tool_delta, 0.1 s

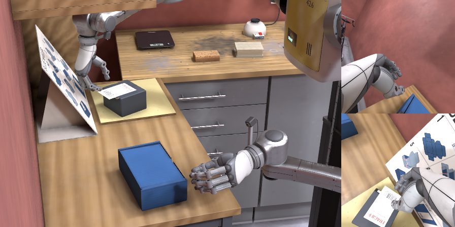R -243 776 1676, 45 83 34, -65 56 -52, 31, tips 15 27 134, 25 74 135, 6 75 135, -12 75 131. L 61 786 1135, -96 26 5, 9 14 99, 27, tips 15 -29 134, 25 -73 135, 7 -73 135, -11 -73 131. Base. Camera 911, 0 47 88, 100 1 0

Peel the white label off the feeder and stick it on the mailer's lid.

R500503503499499500499t499500500i500500500m500501500r500501500 L500500500500500500500t500500500i500500500m500500500 B500500500
